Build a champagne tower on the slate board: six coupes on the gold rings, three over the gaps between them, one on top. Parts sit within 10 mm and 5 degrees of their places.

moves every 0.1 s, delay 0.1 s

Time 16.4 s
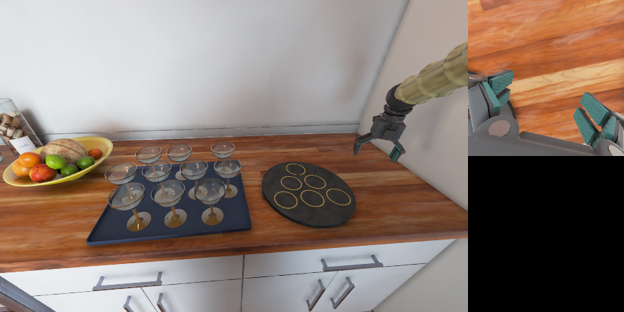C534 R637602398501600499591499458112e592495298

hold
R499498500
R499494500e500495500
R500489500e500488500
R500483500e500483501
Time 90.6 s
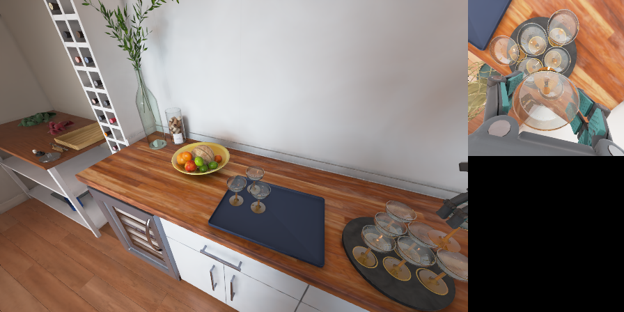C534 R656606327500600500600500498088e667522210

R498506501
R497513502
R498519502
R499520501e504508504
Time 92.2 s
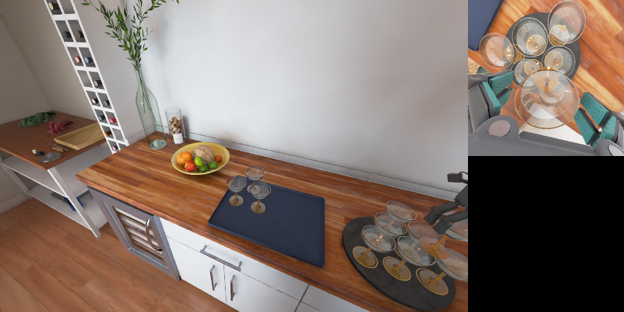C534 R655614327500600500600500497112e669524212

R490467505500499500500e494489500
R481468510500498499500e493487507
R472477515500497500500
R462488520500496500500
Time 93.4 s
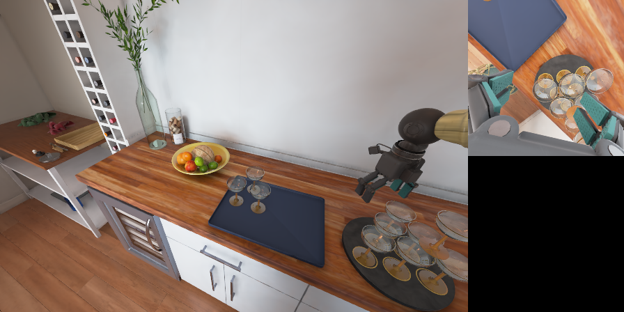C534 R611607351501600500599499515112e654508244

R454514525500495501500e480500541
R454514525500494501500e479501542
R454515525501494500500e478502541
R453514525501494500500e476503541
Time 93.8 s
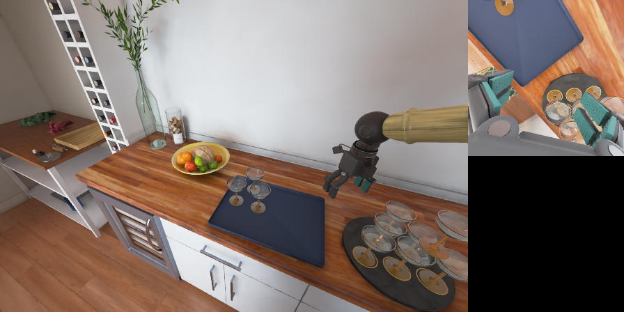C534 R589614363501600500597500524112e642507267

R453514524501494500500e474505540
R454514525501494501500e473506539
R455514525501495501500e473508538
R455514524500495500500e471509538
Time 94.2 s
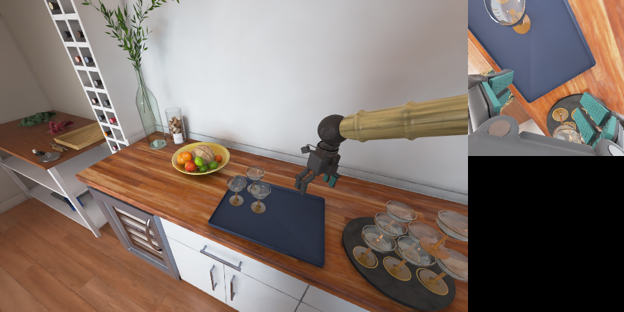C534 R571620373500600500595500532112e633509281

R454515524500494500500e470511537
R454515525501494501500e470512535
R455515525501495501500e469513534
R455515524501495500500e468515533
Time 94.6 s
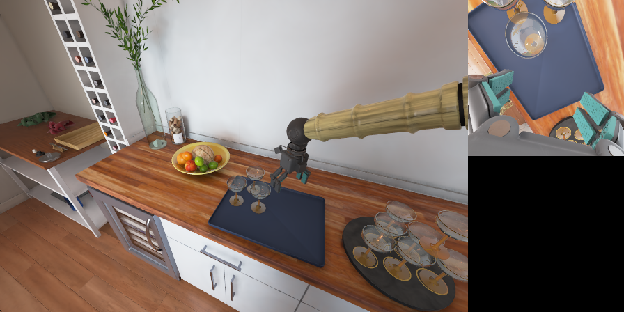C534 R551626384500600499592500540112e620514297

R457515523501495500500
R462515521501495501500
R470513517501496501500
R481513510
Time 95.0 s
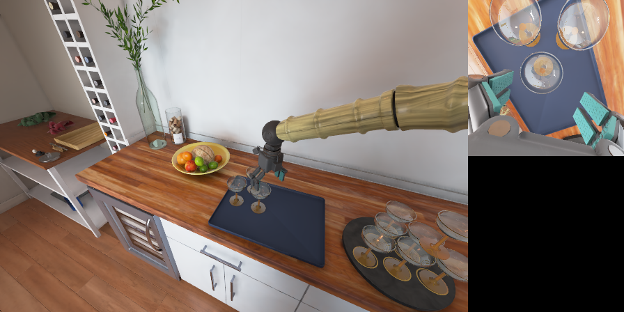C534 R533633393500600500588500547112e606520311

R491510505e493509508
R497506502
R500502500500500500500
hold
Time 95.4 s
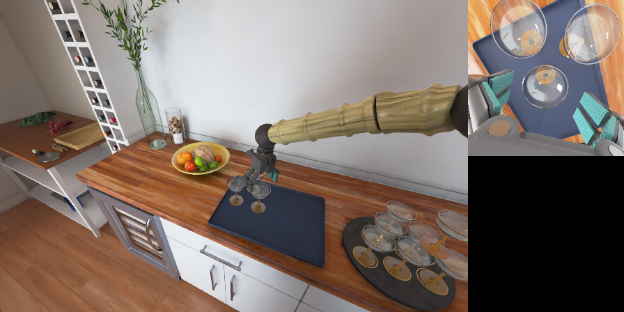C534 R529636395500600500588500547112e601524315

hold
R499509500
R499519500
R499526500
R499527501e499515508
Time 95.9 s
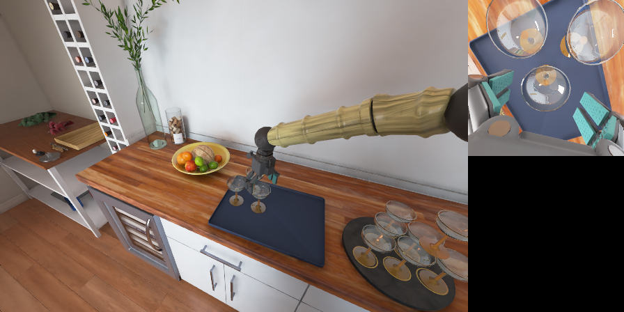C534 R529642395500600500588500547112e599526317

R500521500e500513507
R500513500e500507504
R500506500
hold
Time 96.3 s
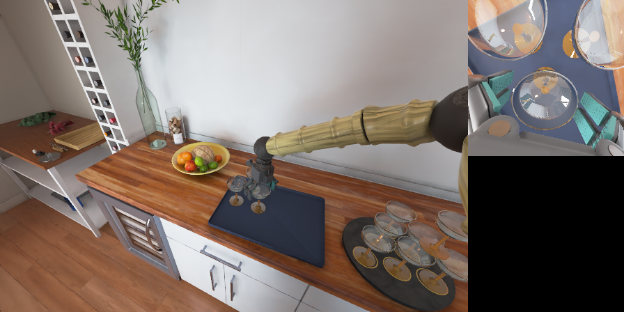C534 R529650395500600500588500547112e599530319

hold
R500499499500500500473
hold
hold
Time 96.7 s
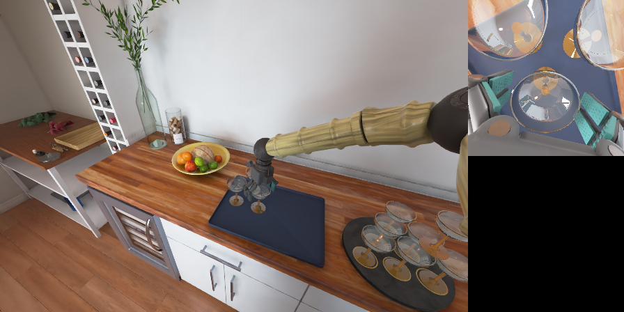C534 R529650395500600500588500547102e599531319

hold
hold
hold
R500493500500500500490
R501485500500500500490
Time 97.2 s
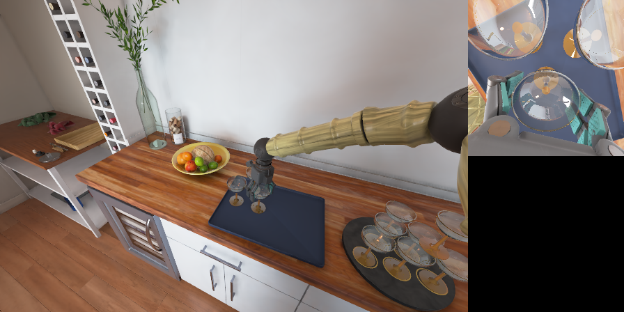C534 R529650395500600500588500547088e600531319

R508474497500500500490
R518467493e517482482
R531467489e528482476
R542474485500500500500e533484473
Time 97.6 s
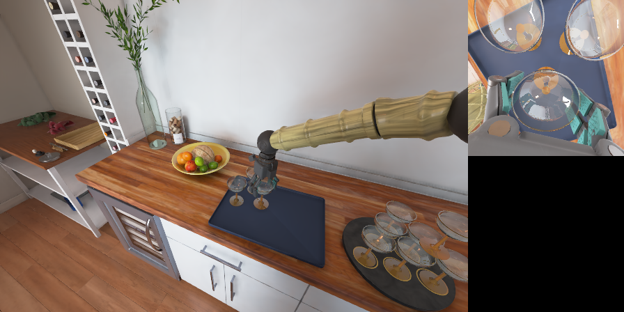C534 R533640394500600500588500547087e603525314

R547478483e536486470
R548481483e536489469
R548482483e534490469
R549482483e533491468
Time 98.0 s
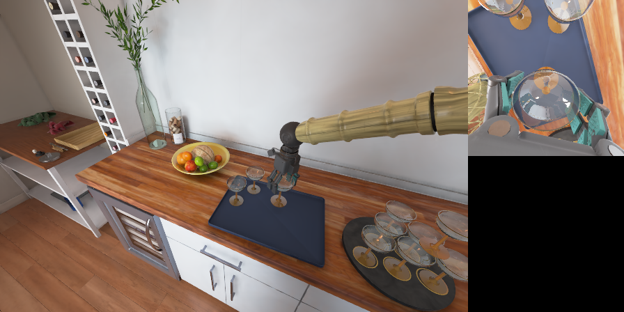C534 R552630387499600500588500547087e618518302

R548482483e531493467
R548483482e530494466
R548482482500500499500e529495465
R548482483e527496466
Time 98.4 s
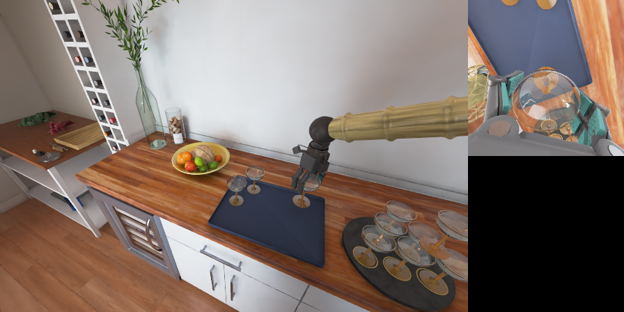C534 R573623379499600500588500547087e633515287

R548482484e526498465
R548483483e525499465
R548482483e523500465
R547482483e522501465
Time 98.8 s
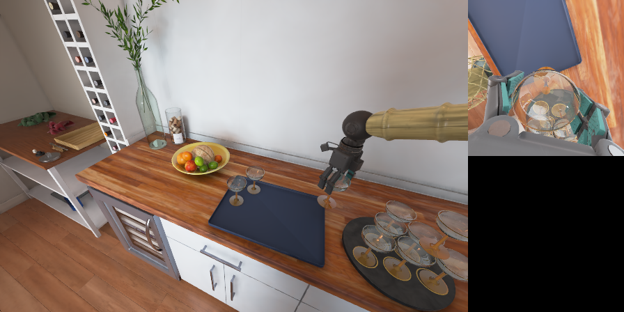C534 R594615372500600501588500548087e645514271

R547482483e520502466
R548482483e518502466
R548483483e517503467
R548482483e516504468
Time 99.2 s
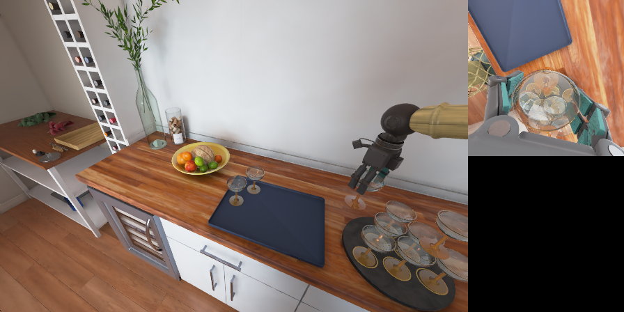C534 R615608365500600500588500548087e654515255

R547482483e514504469
R548482483e513505470
R546486484e512507473
R544491485e511508476
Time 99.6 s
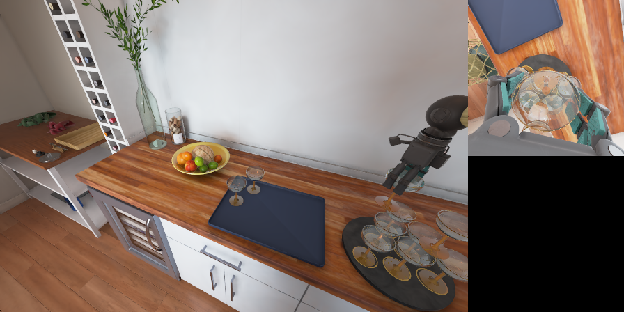C534 R636600357500600500588500548087e661517241

R535504488e509510484
R525514492e508510490
R513518496e505508497
R504514499e503505500
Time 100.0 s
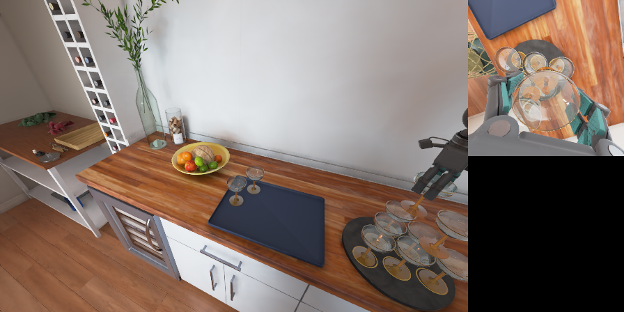C534 R652601351499600500588500548087e665522233

R499507500
R498501500
hold
hold
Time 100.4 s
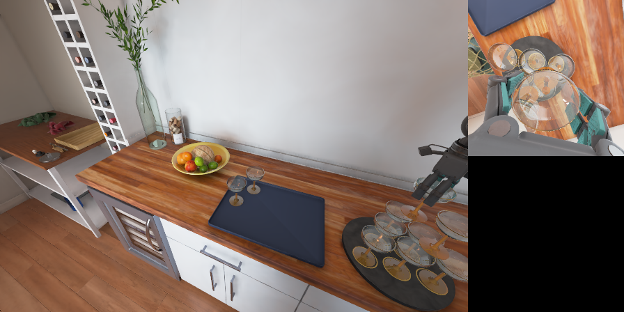C534 R653606351500600500588500548087e666523233

R498506501
R496514501
R496520501
R498521500
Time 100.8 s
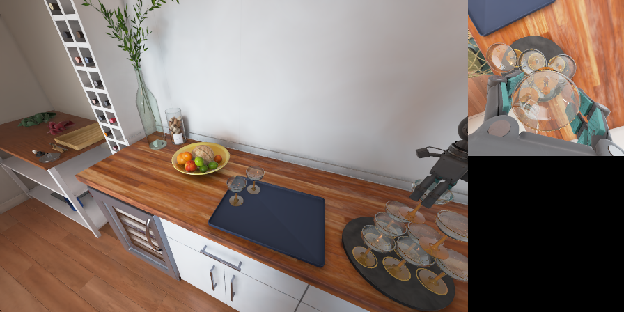C534 R653609351500600500588500547087e666524234

R499517500e503508503
R499510500
R498505500
R498503500500500500525
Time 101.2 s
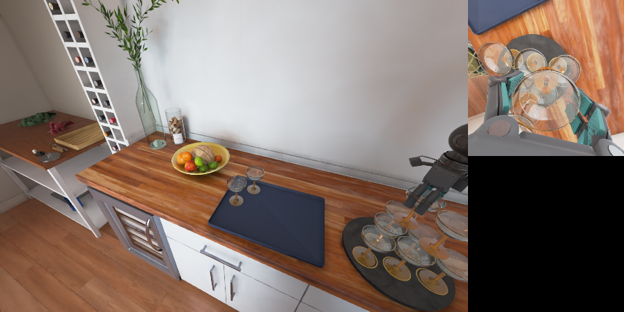C534 R652616351500600500588500548087e667527236

hold
hold
hold
hold
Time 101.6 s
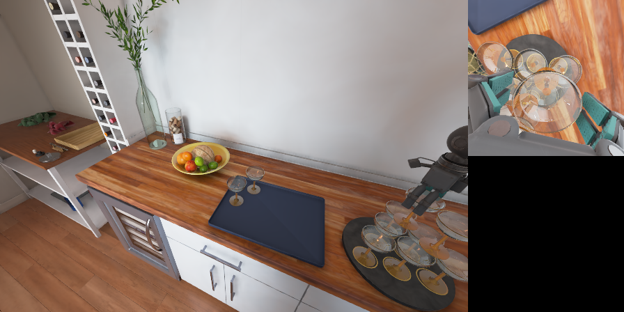C534 R652617351500600500588500548112e667527236

hold
R499492500
R499483500
R494474502
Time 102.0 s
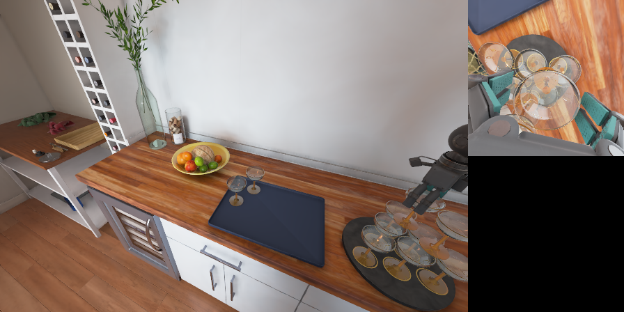C534 R652615351500600500588500548112e667526236

R487470506e493488503
R476474514500501499500e490487512
R467483520500503500500e487486522
R458492525500504500500e484486530
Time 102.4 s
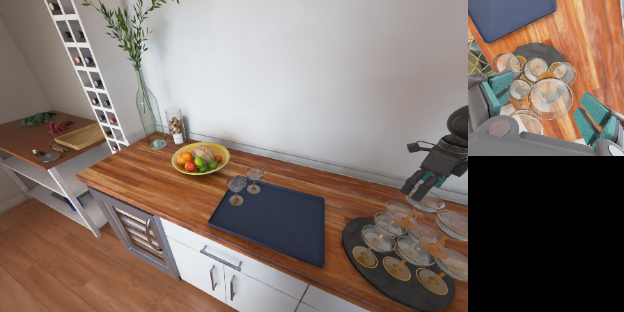C534 R643603357500600500589500546112e662520240

R455500526500505500500e482488534
R453505527500506500500e480491537
R454507527500506500500e480493537
R454510527500506501500e479495537
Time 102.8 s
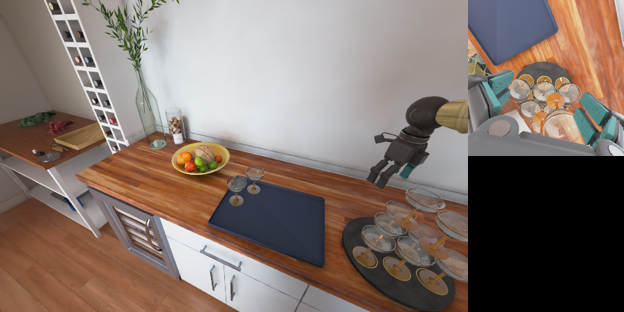C534 R626604367501600500592499539112e656516252

R455512527500505501500e478496537
R454511526500505500500e476497537
R454511526501505500500e476498536
R454511527501506501500e474500536
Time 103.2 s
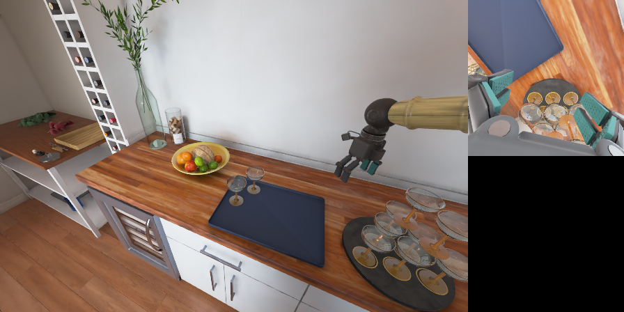C534 R603610380501600500595499530112e643514273

R455511526500506501500e473501536
R455511526500505500500e471502536
R455510527501505500500e470503534
R454512526501506500500e469505534
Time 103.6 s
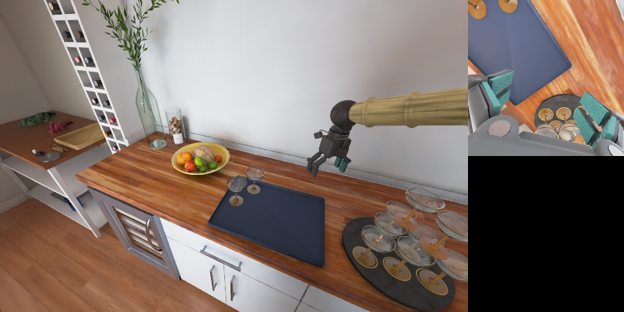C534 R586614390500600499597500523112e633514285

R455511526501506500500e468506533
R455511526501505501500e467507532
R454511527500505501500e465509532
R455511527500506500500e464510531
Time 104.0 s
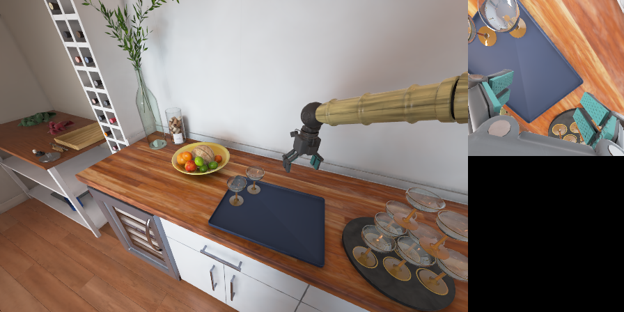C534 R567619402500600500599500515112e619517300

R455512526501506500500e463512530
R456512525501505500500e463513527
R456512525501505500500e462516527
R456514526501506500500e462518526
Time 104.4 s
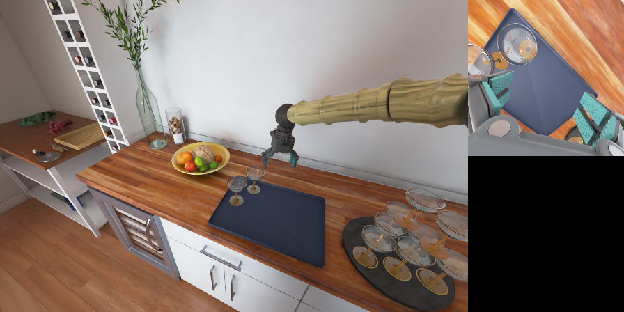C534 R547625413500600499600500506112e603522313

R458517525500506500500
R464518521500504500500
R473518516501503500500
R484517510
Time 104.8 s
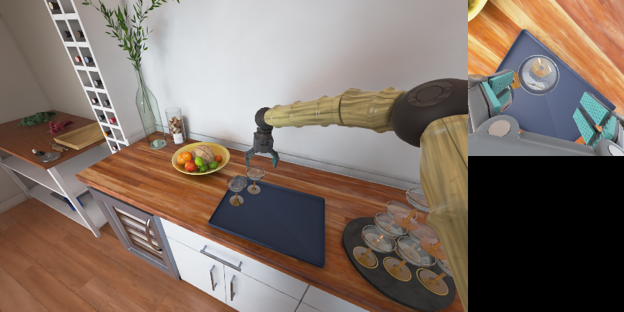C534 R529633424501600499600499498112e583532325

R494514504501501501500
R499508501
hold
hold
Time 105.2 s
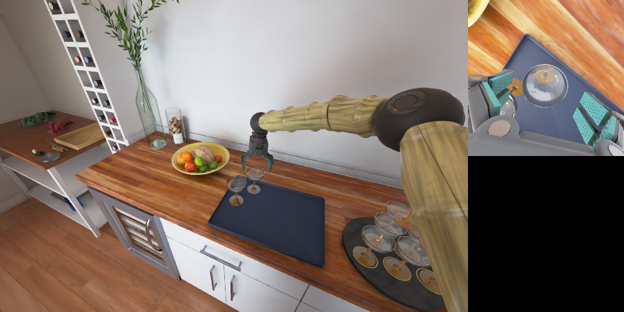C534 R527637425500600500600500497112e581535327

hold
R499508501e501507502
R498518501e499512505
R498525501e498514506
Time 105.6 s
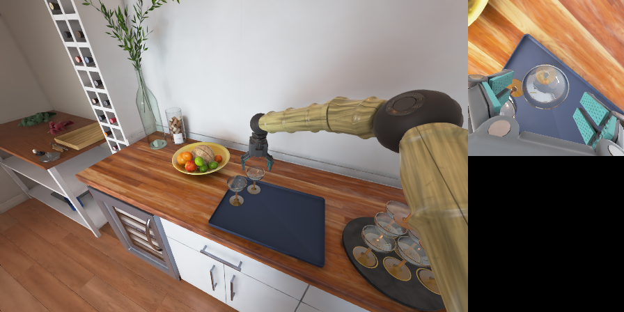C534 R527641425500600500600500497112e581537328

R498526501e498514506
R499521500e498512505
R499513499e499507502
R500505500
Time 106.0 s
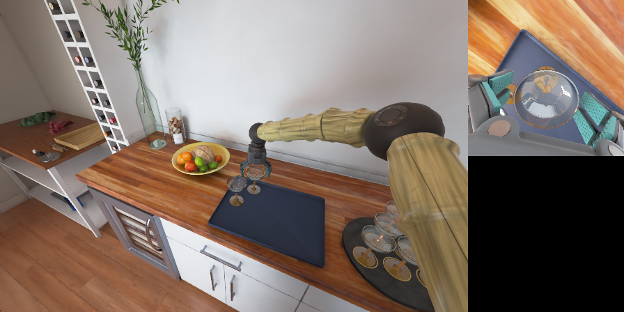C534 R526649425500600500600500497112e581542330

hold
hold
R500499500500500500473
hold
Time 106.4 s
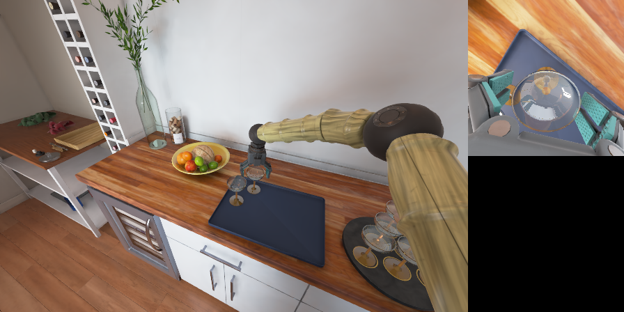C534 R526650426500600500600500497111e581542330

hold
R500500499
hold
hold
R500494500500500500490
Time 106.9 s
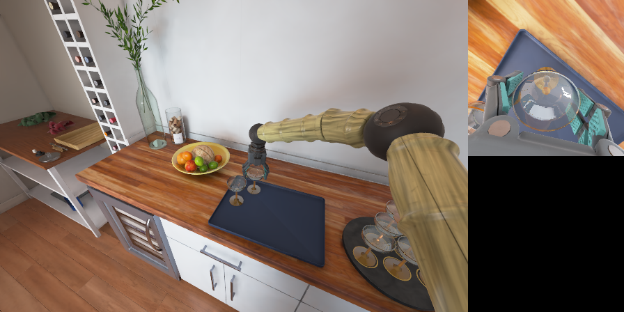C534 R526649425500600500600500497089e581542330

R501485499500500500490
R506473495500502500490
R512466489500504500500e514474487
R522465480500507500500e523468481
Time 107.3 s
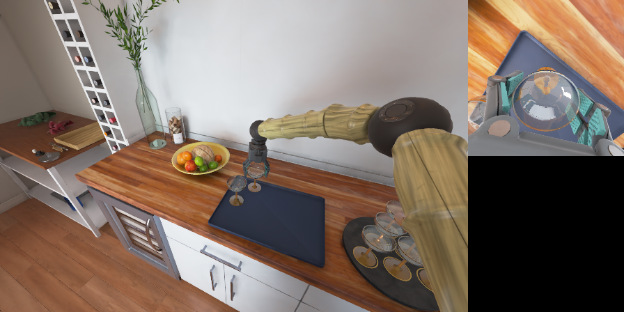C534 R528642424500600500600500495088e584534326

R531469474500511500500e529466476
R536472471499513500500e531467473
R537475469499513500500e530468472
R537477469499513500500e529469470
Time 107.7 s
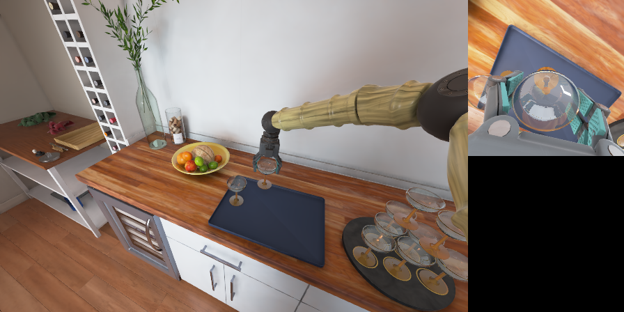C534 R539630415500600501598500481088e593523318

R537477469499513500500e527471469
R537477469499513500500e526473467
R538477468499513500500e525474465
R538477468499513500500e524475465
